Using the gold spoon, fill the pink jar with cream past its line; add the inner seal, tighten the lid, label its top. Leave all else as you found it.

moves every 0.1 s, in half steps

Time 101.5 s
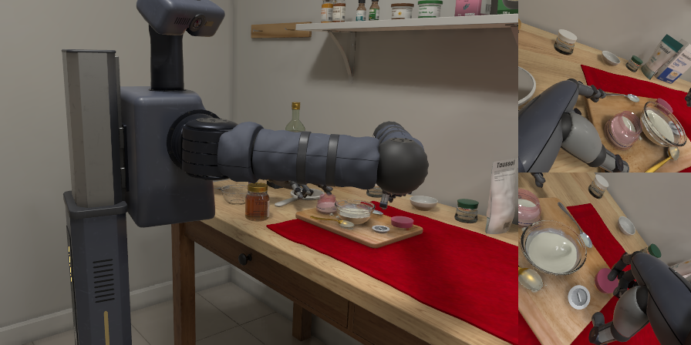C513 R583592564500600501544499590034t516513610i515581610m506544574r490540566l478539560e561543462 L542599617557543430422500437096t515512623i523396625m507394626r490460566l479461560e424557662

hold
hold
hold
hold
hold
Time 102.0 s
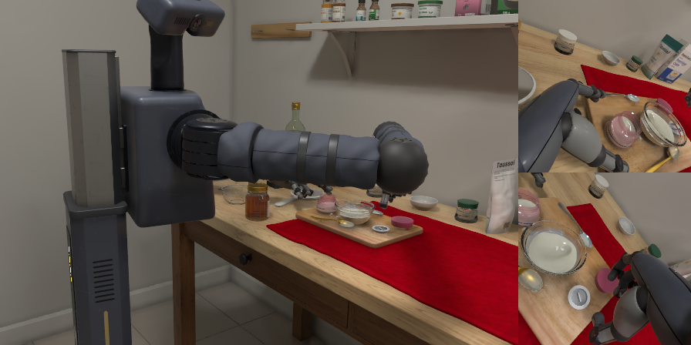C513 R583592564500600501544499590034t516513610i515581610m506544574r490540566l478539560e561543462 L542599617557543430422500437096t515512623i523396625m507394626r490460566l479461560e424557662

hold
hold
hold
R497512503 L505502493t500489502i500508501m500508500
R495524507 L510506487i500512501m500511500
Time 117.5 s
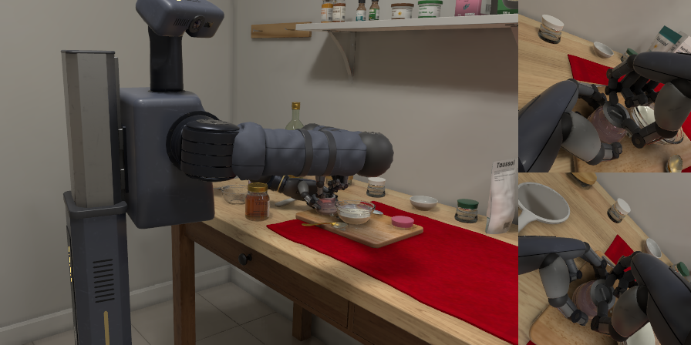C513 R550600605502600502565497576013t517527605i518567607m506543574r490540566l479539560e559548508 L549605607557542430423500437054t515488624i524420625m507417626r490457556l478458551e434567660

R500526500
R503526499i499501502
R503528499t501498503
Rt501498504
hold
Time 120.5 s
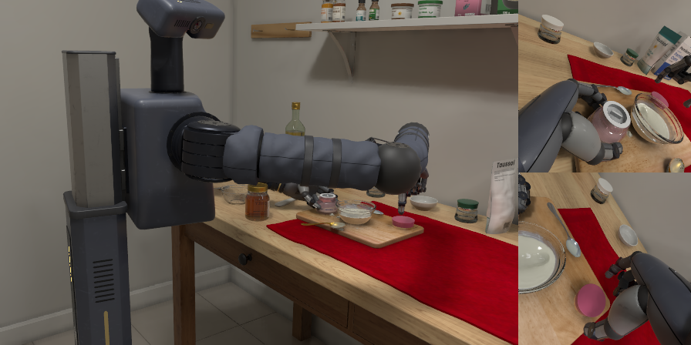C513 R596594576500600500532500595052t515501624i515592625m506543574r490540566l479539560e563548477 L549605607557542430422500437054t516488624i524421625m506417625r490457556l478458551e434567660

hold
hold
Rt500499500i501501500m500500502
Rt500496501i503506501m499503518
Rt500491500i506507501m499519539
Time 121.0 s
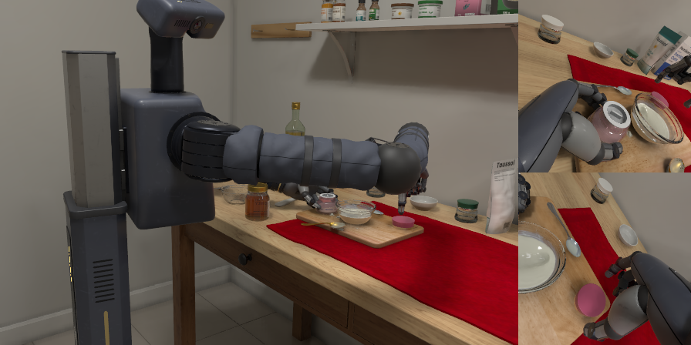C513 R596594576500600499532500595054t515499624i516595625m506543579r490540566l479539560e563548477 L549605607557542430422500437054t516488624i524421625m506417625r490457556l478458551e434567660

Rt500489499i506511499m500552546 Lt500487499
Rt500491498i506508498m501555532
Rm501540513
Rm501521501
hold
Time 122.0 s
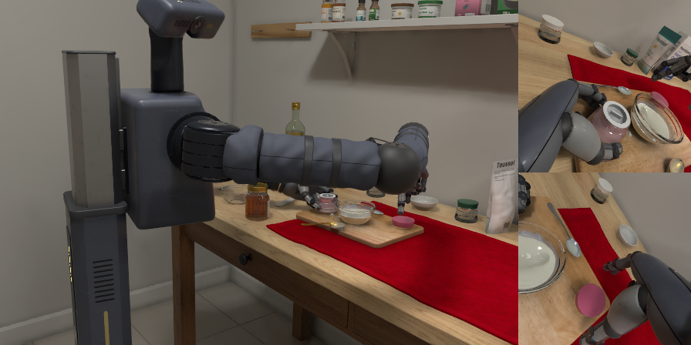C513 R596594576500600499532500595096t515488623i523603625m506606625r490540566l479539560e563548477 L549605607557542430422500437054t515488624i524421625m506417625r490457556l478458551e434567660

hold
Rt500503501i501500500m500499500
R501506503t500515502i500492501m500491500
R503514503t500516502i500489500m500488500
R503520503500498500500m500489500
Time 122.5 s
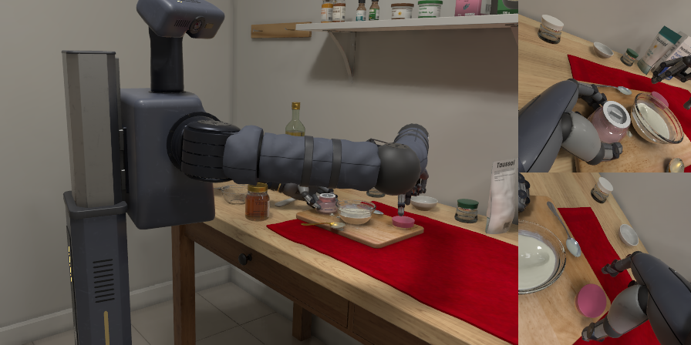C513 R596596576500600500532500595083t515499625i523595627m506599625r490540566l479539560e563549478 L549605607557542430422500437054t515488624i524421625m506417625r490457556l478458551e434567660

R504522502t500503500m500495500
R502522501t500502500m500495500
R502520501t500500499m501500500
R501522503t500509500i500496501m500496500r500500499l500501499
R500522500t499500500i500497500r500500499l500501500
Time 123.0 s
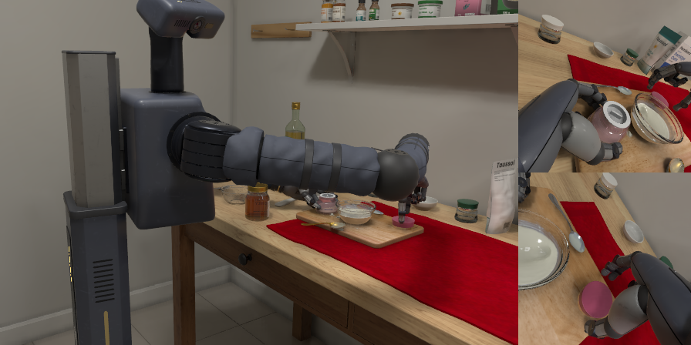C513 R597601576500600500531500595073t515504625i523592625m506592625r490540566l479539560e563552479 L549605607557542430422500437054t515488624i524421625m506417625r490457556l478458551e434567660

R500520500t500509500i500494500m500494499l500500499
R500516500t500496500i500500499m500499500r500500501l501500501
Ri500501500 Lt499487499m501506500
hold
hold
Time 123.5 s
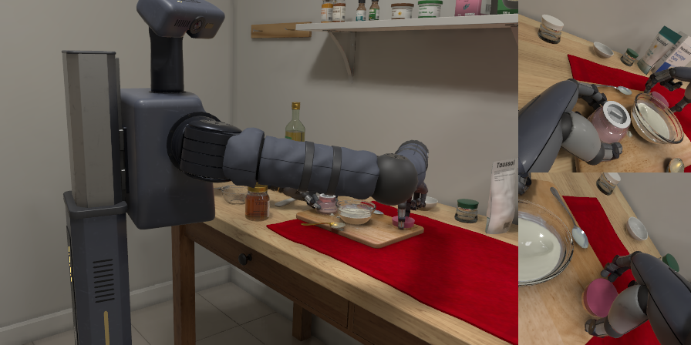C513 R597605577500600500531500595069t515505625i523589625m506589625r490540567l479539560e563554479 L549605607557542430422499437054t515488624i524421625m507417626r490457556l478458551e434567660

hold
Rt500502500i500496500m500496500 Lt500484498i499508499m500508499l500500501
Rt500503500i500495500m500495500 Lt501471494i498514498m499514497r500500501l501501501
Rm500495500 Lt503459489i498520496m499520495
Rt500503500i500495500m500495500 Ll501500500
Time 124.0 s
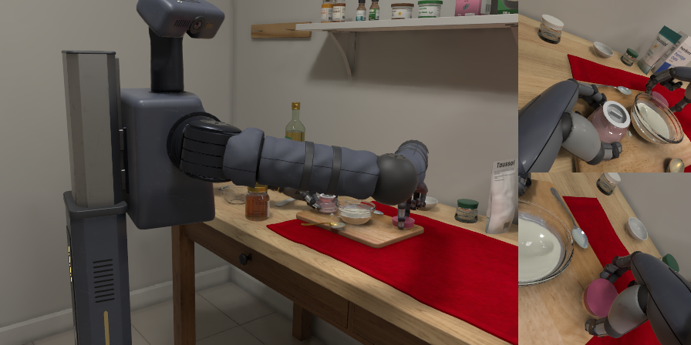C513 R597605577500600500531500595064t515506625i523585625m506585625r490540567l479539560e563553479 L549605607557542430422499437053t515487624i524421625m507418626r490457557l478459552e434567660

Rt500503500i500495500m500495500 Lt503459488i498522496m499521495r500500499
Rt500503500i500495500m500495500
Rt500503500i500495500m500495500
Rt500504500i500495500m500495500
Rt500499500i500495500m500499500
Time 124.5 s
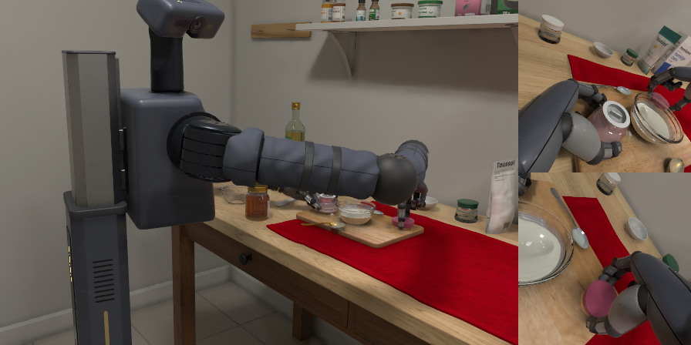C513 R597605577500600500531500595054t515509625i523578626m506578626r490540567l479539560e563553479 L549605607557542430422500437052t515487624i524421625m506418626r490457556l478458551e434567660

Rt500500499i500499500m500499500
Rt500516499i500494499m500493498r500500498l500500499
Rt502532494i499487497m500485495r500500497l500500497
Rt503542490i498481496m499480494
Rt503540490m499481494r500500497l501500497
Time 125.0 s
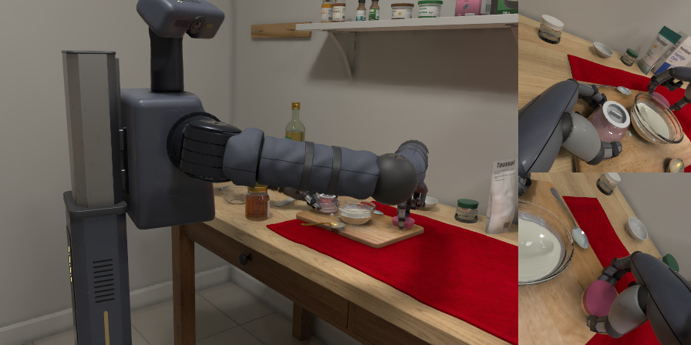C513 R597605577500600500531500595050t515512624i524576625m506577625r490540564l479539558e563553479 L549605607557542430422500437052t515487624i524421625m506418626r490457556l478458551e434567660

Rt503541489i498479495m499478493r500500497l501500498
Rr500500497l501501498
Rr500500497l500500498
R500498500
R500488500r500500497l500500498
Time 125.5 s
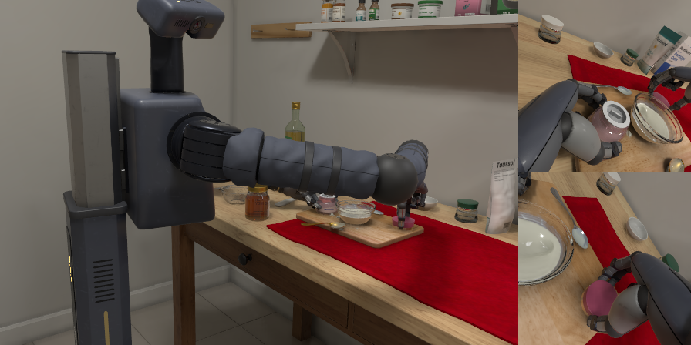C513 R597605577500600500531500595049t515512625i524575625m505576625r490540560l479540554e563553479 L549605607557542430422500437052t515487624i524421625m506418626r490457556l478458551e434567660

R500472500
R500444500
R497422503500496500500r500501498l500501498
R476424516500480500500e501464507
R451444527500462500500
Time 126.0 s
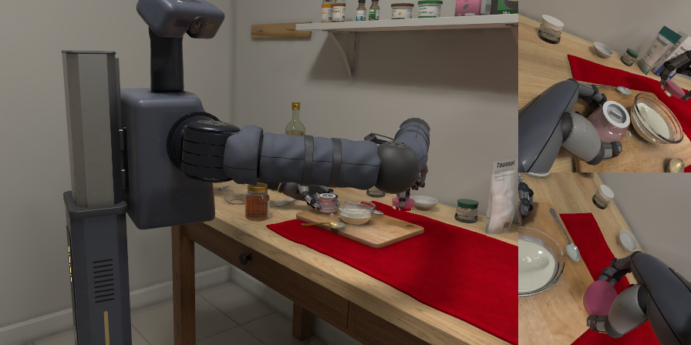C513 R595590578500600500525500597049t515512625i524575625m505576625r491541557l479541552e564547480 L549605607557542430422500437052t515487624i524421625m506418626r490457556l478458551e434567660

R437470536500452500500r499501499l500501499
R431492540500448500500
R428502541499444502500
R428502541499444502500r500502499
R428502541500444500500
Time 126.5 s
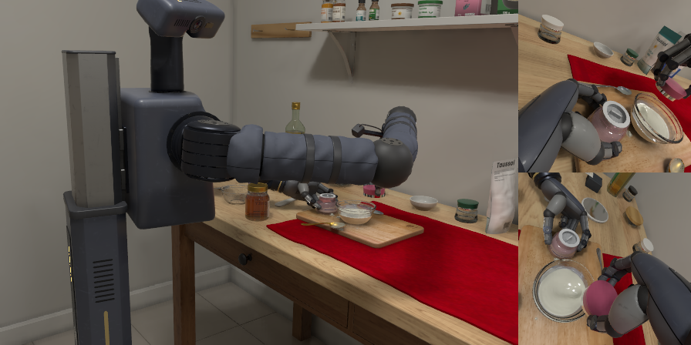C513 R576586588500600500476500597049t515512625i524575625m505576625r490542556l478542551e563548491 L549605607557542430422500437052t515487624i524421625m506418626r490457556l478458551e434567660

R428504541500444500500e489504561
R428502541500446500500
R428502541500446500500
R432508543500452500500
R438512543499460502500
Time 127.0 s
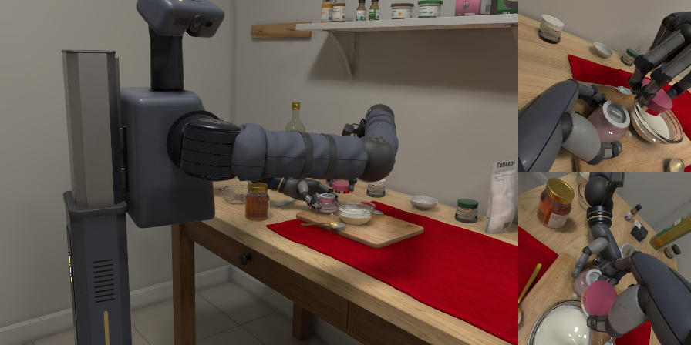C513 R557587600501600500432501573049t515512625i524575625m505576625r490543555l478542551e558550509 L549605607557542430422500437052t515487624i524421625m506418626r490457556l478458551e434567660

R455516535499474502500
R472516525
R488512512
R498504504502500501500
hold
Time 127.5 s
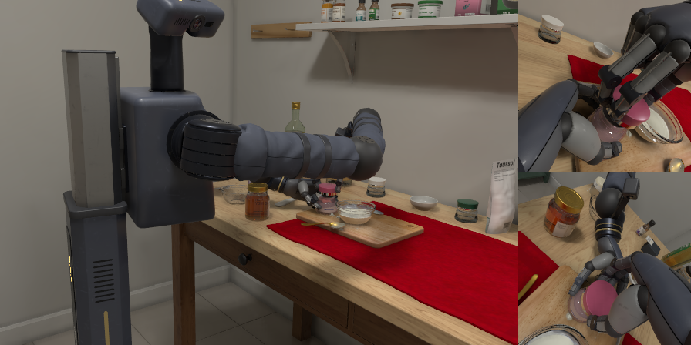C513 R549591605500600500424500565049t515512625i524575625m505576625r490543555l478542551e555552516 L549605607557542430422500437052t515487624i524421625m506418626r490457556l478458551e434567660

hold
R497506501
R497512503
R498516504
R499516502
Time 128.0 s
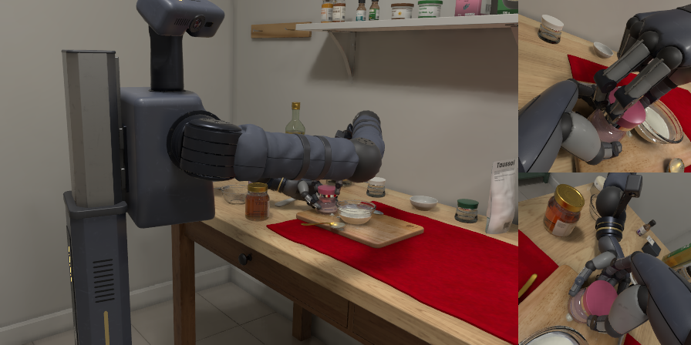C513 R549593606499600500424500565049t515512625i524575625m505576625r490543555l478542551e555553517 L549605607557542430422500437052t515487624i524421625m506418626r490457556l478458551e434567660

R500516500e501502498
R500514500
R500508500
hold
hold
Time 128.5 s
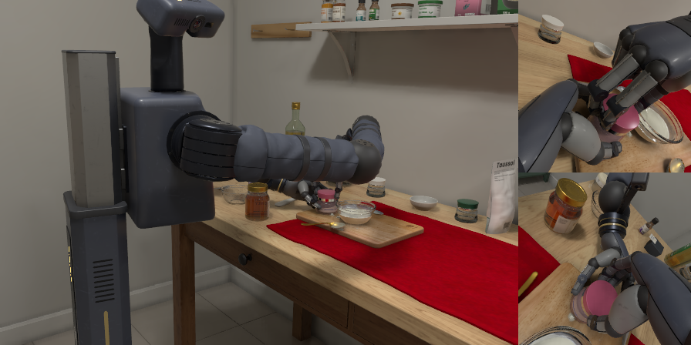C513 R549595606500600500424500565049t515512625i524575625m505576625r490543555l478542551e555554516 L549605607557542430422500437052t515487624i523421625m506418626r490457556l478458551e434567660

R500500500500520500500
R502500501500544500500
R502500501500568500500
R502502501501584498500e524476443
R502502501500586500500t505541488i497479495m500479494
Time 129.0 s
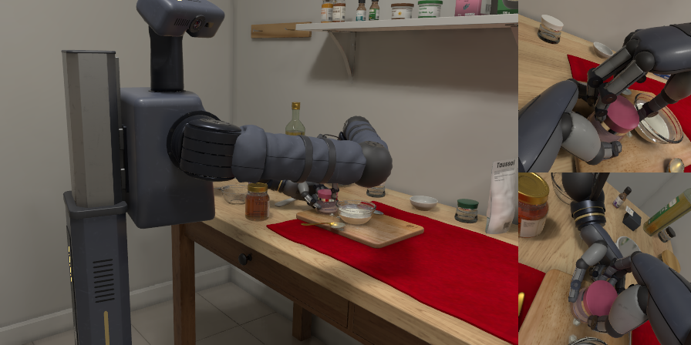C513 R549596606501600500461500592049t514512625i524575625m506576625r490543555l478542551e559552507 L549605607557542430422500437052t515486624i524421626m506418626r490457556l478458551e434567660

R502502501500582500500e510478476
R502502501500584500500e501516494
R504502502500590500500e495526507
R504502502499594502500
R504502502497596501500e488484545
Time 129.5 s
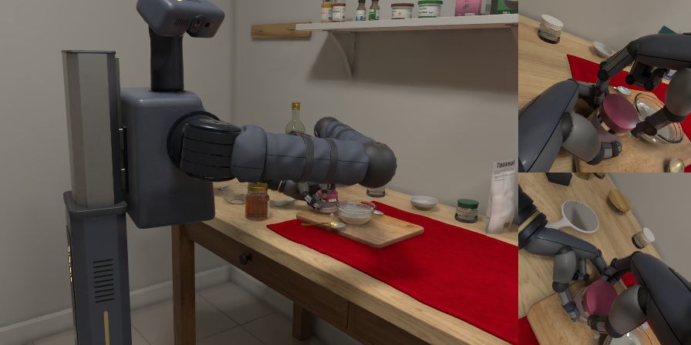C513 R550596607500600500531500595049t514512624i524575625m506577625r490543555l478542551e559552505 L549605607557542429422500437052t515486624i524421626m506418626r490457556l478458551e434567660

R502502501498596499500
R503502499498598499500
R503500499500598500500e466494575
R503502499499598502500e461482577
R503502499497596501500e455480574
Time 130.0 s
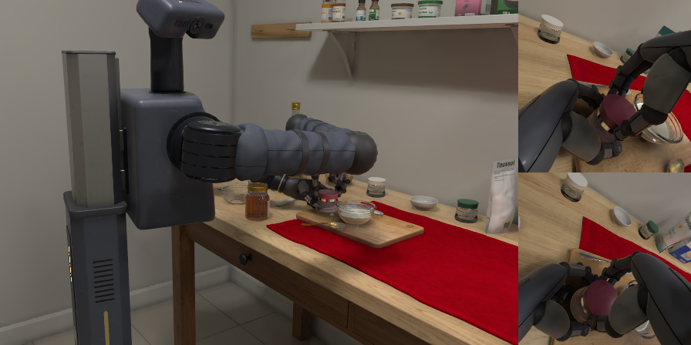C513 R551596607500600501597500525049t515512624i524575625m506576625r490543555l478542551e552549523 L549605607557542429422499437052t515486624i524421626m506418626r490457556l478458551e434567660

R501502498497596501500e449472578
R499502497500578500500e458472558
R501500498500540500500
R501500498499512502500
hold
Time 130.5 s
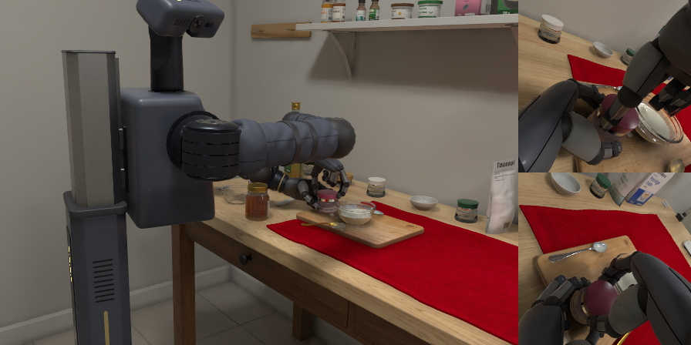C513 R551596606501600500596499472049t516512624i524575625m506576625r490543555l478542551e544544535 L549605607557542429422499437052t515487624i524421626m506418626r490457556l478458551e434567660

hold
hold
hold
hold
hold
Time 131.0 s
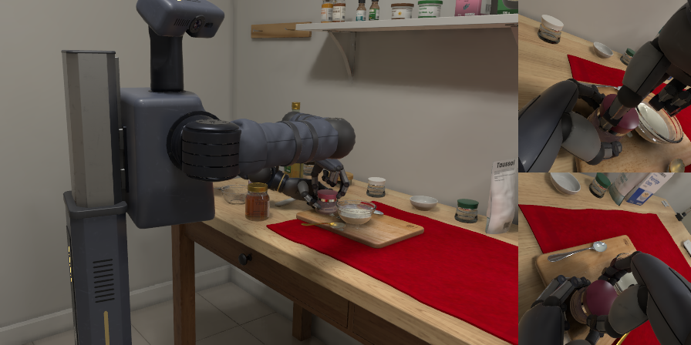C513 R551596606501600500596499472049t516512624i524575625m506576625r490543555l478542551e543544535 L549605607557542430422500437052t515487624i524421626m506418626r490457556l478458551e434567660

Rt502524496i498488498m500488497
Rt500502500i500499500m500499500
R500500500t500499500i500501500m500501500
Rt500498500i500503500m500503500
Rt500498500i500504500m500504500
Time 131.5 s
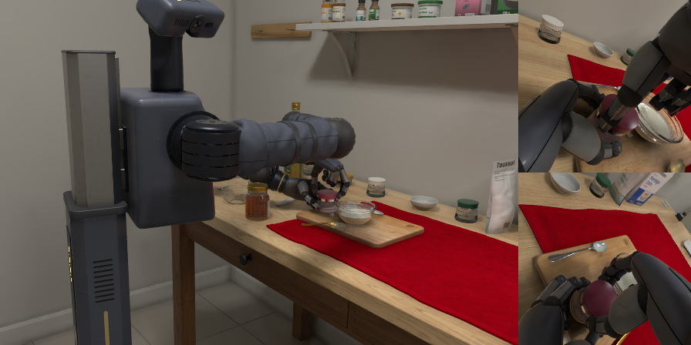C513 R551596606501600500596499472054t516509625i524577626m506578626r490543555l478542551e543544535 L549605607557542430422500437052t515487624i524421626m506418626r490457556l478458551e434567660

Rt500495500i500507500m500507500r500499502l500499501
Rt499494500i500509500m500509500r500498504l500499503 Lt502459488
Rt499497500m500506500r500498507l501498506
Rt499500500r500500505
Rt499502500r500499503l500499502
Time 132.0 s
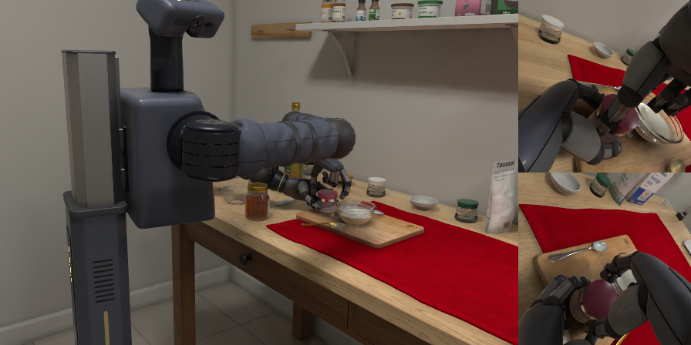C513 R551596606500600500596500472068t515504625i524587626m506587626r490541562l479540556e544544535 L549605607557542430422500437052t515487624i524421626m506418626r490457556l478458551e434567660

Rr500500502l500500502
Rr500500502
R500498500500490500500r500500502
R497496501501470503500r500500502l500500502
R497494501501444503500e532484459
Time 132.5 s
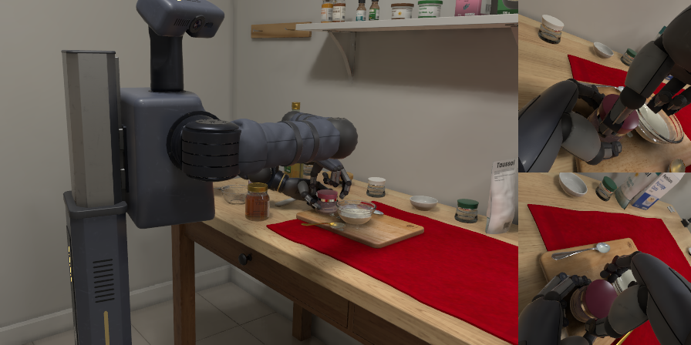C513 R550596606500600500597500478066t515506625i524587626m506587626r490541564l478539558e545544533 L549605607557542430422500437052t515487624i524421626m506418626r490457556l478458551e434567660

R499494502502418501500r500499501
R498496499500402500500r500499501l501500501
R498498499500398500500e545494419
R498498499502398501500
R499498497502396501500e533502423 Le502500501
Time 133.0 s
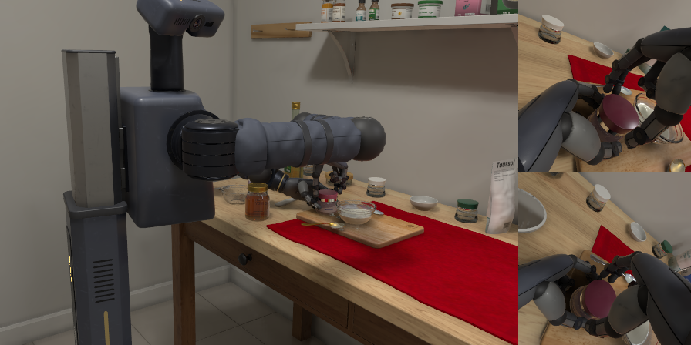C513 R550594606500600499577501564066t515506625i524587626m506587626r490540566l479539560e557541514 L549605607557542430422500437052t515487624i524421626m506418626r490457556l478458551e434567660

R499498497502400501500
R501498498502408501500e516502452 Le500502500
R502500501501416503500
R502502501501418503500
R502502501502420501500
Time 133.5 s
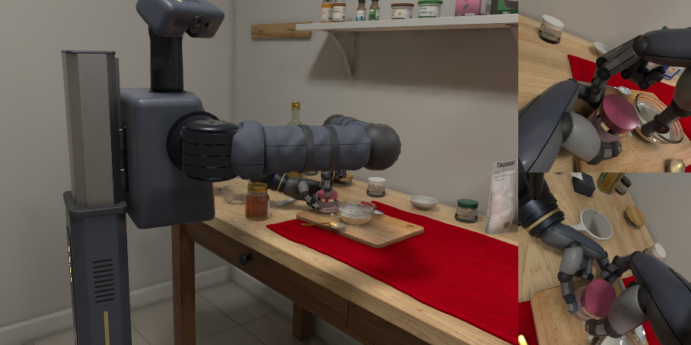C513 R549594606499600499502501600066t515506625i524587626m506587626r490540566l479539560e561544503 L549605607557542430423500437052t515487624i524421626m506418626r490457556l478458551e434567660

R503502499502420501500
R501504498502416501500
R501504498502414501500
R500504500502426501500e479510554
R500504500501442498500
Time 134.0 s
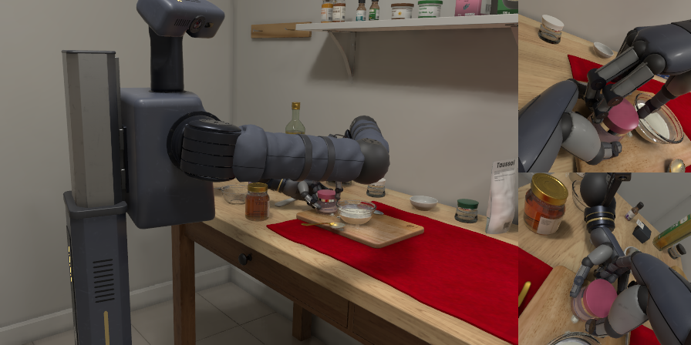C513 R550595606498600500434499575066t515506625i524587626m506587626r490540566l479539560e557552512 L549605607557542430423500437052t515487624i524421626m506418626r490457556l478458551e434567660

R500502500501466498500
hold
R501500498500498500500
hold
R502500501t500502500i500497500m500497500
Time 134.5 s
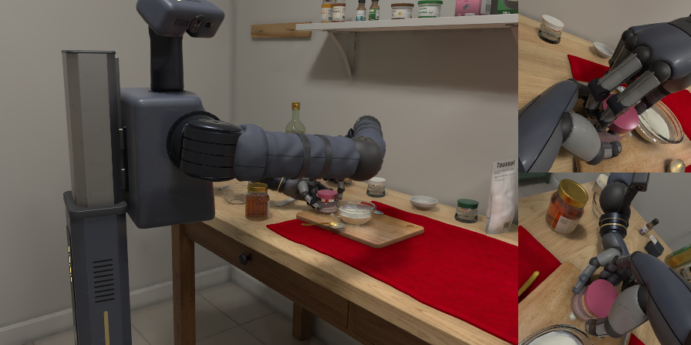C513 R549595605499600500423499564066t515506625i524587626m506587626r490540566l479539560e555552516 L549605607557542430422500437052t515487624i524421626m506418626r490457556l478458551e434567660

Rt500504500i500496500m500495500
Ri500496500m500495500
R500500500500502500500t500504500i500495500m500495500
Rt500504500i500495500m500495500
R500500500500502500500t500504500i500495500m500495500
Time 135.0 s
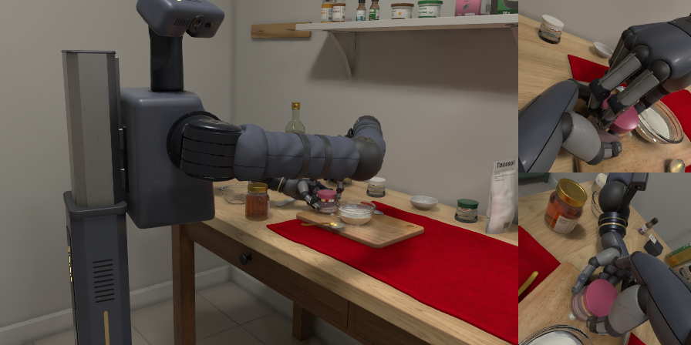C513 R549595606499600500424499565055t515511625i524581626m506581626r490540566l479539560e555552516 L549605607557542430422500437052t515487624i524421626m506418626r490457556l478458551e434567660

R500500500500504500500t500504500i500495500m500500499
R501502498500520500500t500499500i500499500
R503502499498540499500t501513499i499494499m500493498r500500499l500500499
R502500501498562499500t503528495i499487498m500484497r500500497l500500497
R502500501500578500500t504540489i498480496m499478495e522476448
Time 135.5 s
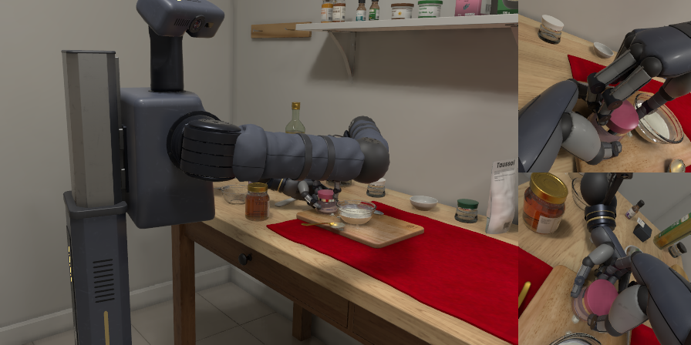C513 R549596606499600499445500583050t515514625i524578625m507580625r490540565l479539559e558551509 L549605607557542430422500437052t515486624i524421626m506418626r490457556l478458551e434567660

R502500501500584500500t503538489m499479494r500500497
R502500501500582500500t503540488i497478495m499477493r500500497l501501498
R502500501500580500500t503539488l501501498e505468487 Le500500500
R502500501500580500500r500500497l501501498
R502500501498582499500r500500497l500500498
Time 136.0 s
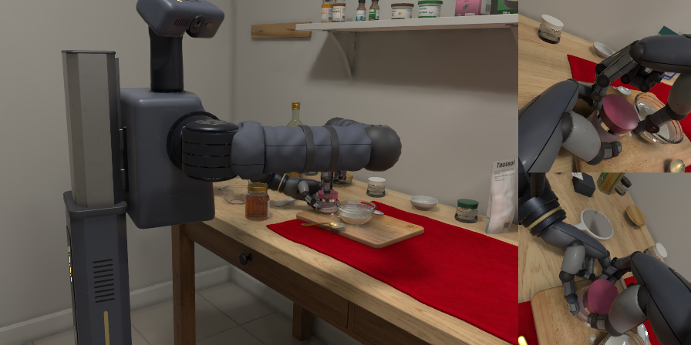C513 R549596606499600500517500598048t515515625i524577625m506580625r490540561l479540555e561543503 L549605607557542429422499437052t515486624i524421626m506418626r490457556l478458551e434567660

R502500501498588499500
R502500501498596499500t502539488r500501497l500500498
R502500501500590500500
R502500501500572500500e478490552
R502500501497558501500r499501499l500501499
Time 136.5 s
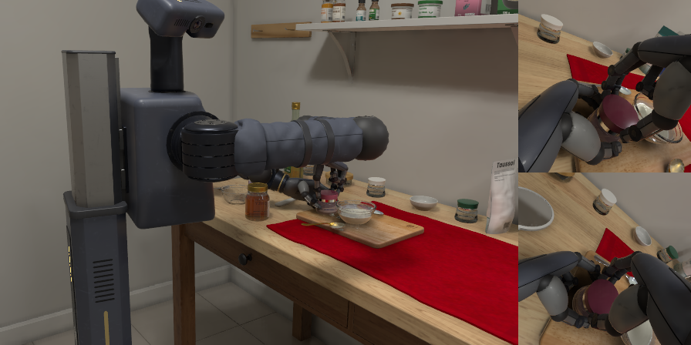C513 R550596606500600501582500557048t515515625i524577625m506579625r491541557l479540552e556540515 L549605607557542429422499437052t515487624i524421626m506418626r490457556l478458551e434567660

R502500501497554501500
R500500500499554502500
R501500498500552500500r500502499l500501499
R501500498498544499500
R500500500497530501500
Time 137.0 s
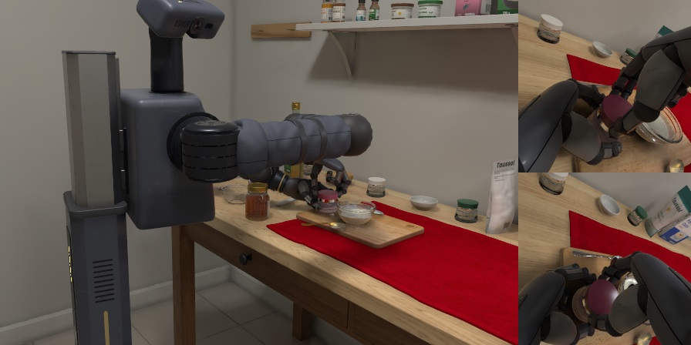C513 R550596607500600501599500517048t515515625i524577625m506579625r490542556l478542551e550541526 L549605606557542429422499437052t515487624i524421626m506418626r490457556l478458551e434567660

R500500500499520502500
R501500498499518502500
R499500497499518502500
R498500499500516500500e492498514
R500500500500524500500
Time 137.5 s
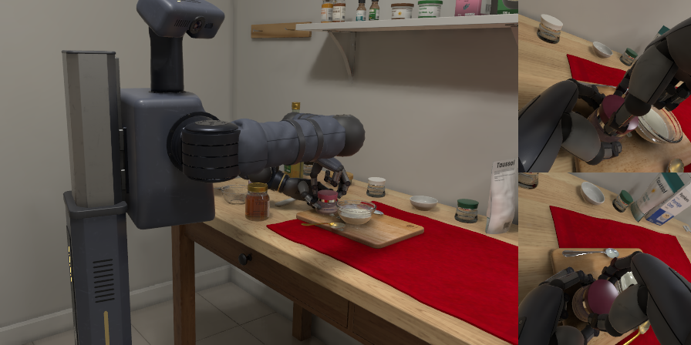C513 R550596607500600500600500495048t515515625i524577625m506579625r490543556l478542551e547542530 L549605606557542429422499437052t515487624i524421626m506418626r490457556l478458551e434567660

R501500498499540502500
R498500499499538502500
hold
hold
R499498497499500502500
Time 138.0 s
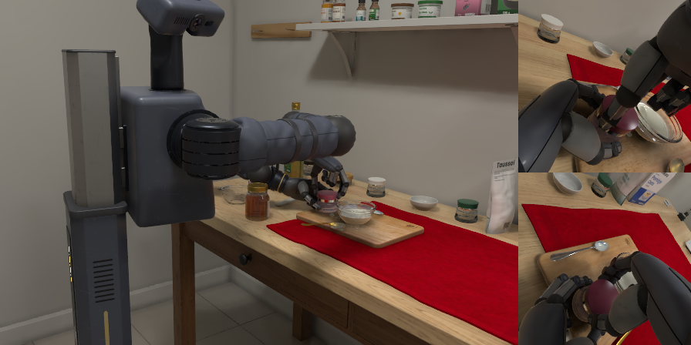C513 R550596607500600500596500473048t515515625i524577625m506579625r490543556l478542551e544543535 L549605607557542429422499437052t515487624i524421626m506418626r490457556l478458551e434567660

hold
hold
R500500500500500500500
hold
hold
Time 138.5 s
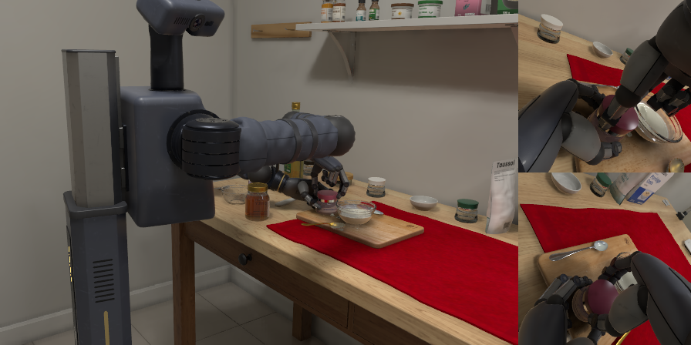C513 R550596606500600500596500472048t515514625i524577625m506579625r490543556l478542551e543543535 L549605606557542429422499437052t515487624i524421626m506418626r490457556l478458551e434567660

hold
Rt501538489i498480495m500478493
Rt500519497i499490499m500489498
Rt500499500i500501500m500500501
Rt500499500i499502500m500502500
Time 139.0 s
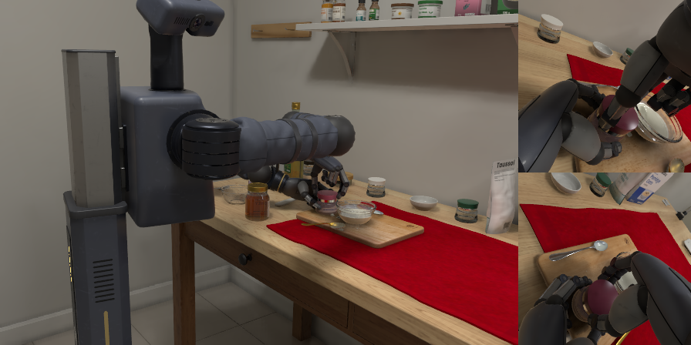C513 R550596606500600500596500471049t515514625i525577625m506579625r490543556l478542551e543543535 L549605606557542429422499437052t515487624i524421626m506418626r490457556l478458551e434567660

Rt500498500i499503500m500503500
Rt500497500i500504500m500504500
R500498500501498503500t500492499i500508500m500508500r500499502l500499502
Ri500509500r500499504l500499503
R500500500500498500500t500496500i499505500m500503500r500497505l501498505
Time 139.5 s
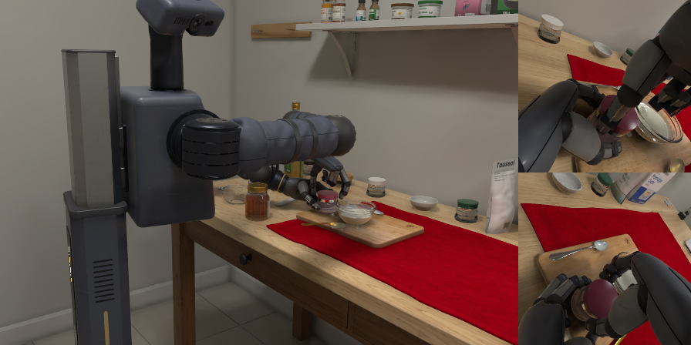C513 R550596606499600500596501472066t515506624i524586625m506588626r490542558l478541553e544543535 L549605607557542429422499437052t515487624i524421626m506418626r490457556l478458551e434567660

Rr500499506l500499503
Rt500501501m500499500l501498504
Rt500502500r500501504
Rr500500502l501499503
R499498502500488500500r500500502
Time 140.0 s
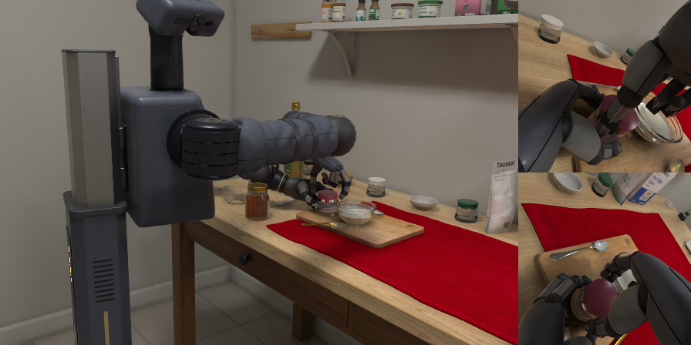C513 R550596606499600500596501473067t515506625i523588625m506588626r490541565l479539558e544543535 L549605607557542429422499437052t515487624i524421626m506418626r490457556l478458551e434567660

R498496504500466500500r500499501
R501496503500438500500l500500501
R500496500500414500500e547486435
R499496497502402501500
R498498499502398501500e546490417 Le502500501
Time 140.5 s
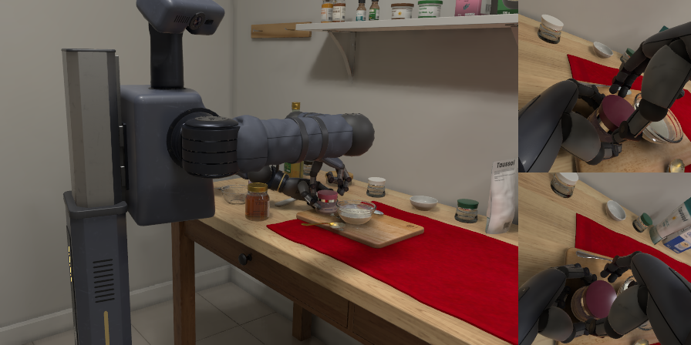C513 R550595607499600499597501525066t515506624i523588625m506588626r490540566l479539560e553540522 L549605607557542429422499437052t515487624i524421626m506418626r490457556l478458551e434566660

R498500499502396501500
R498498499500396500500
R501498498502402501500e524506438
R498502499502410501500i501500500e514498458 Le500498500
R500502500502416501500
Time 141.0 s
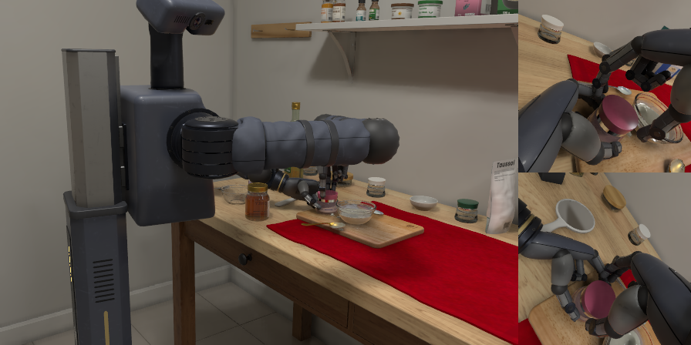C513 R549594606500600500529500596066t515506624i523587625m506588626r490540566l479539560e560540505 L549605607557542430422500437052t515487624i523421626m506418626r490457556l478458551e434566660

R502502501500420500500
R503502499500422500500
R501504498500422500500
R500504500500418500500
R500504500500416500500
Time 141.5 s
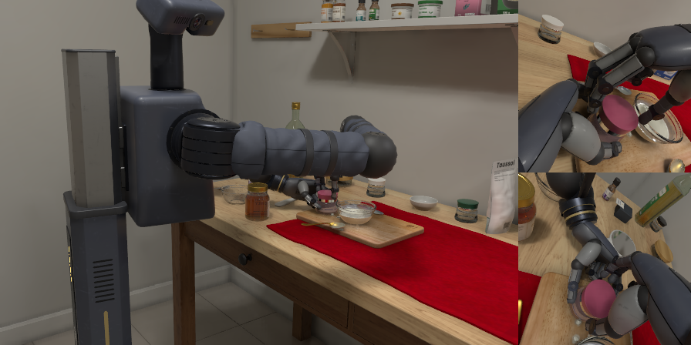C513 R550595606500600500457500590066t515506624i524587625m506587626r490540566l479539560e559549507 L549605607557542430422499437052t515487624i523421626m506418626r490457556l478458551e434566660

R498504499502426501500
R500504500502444501500
R501502498500468500500
hold
hold
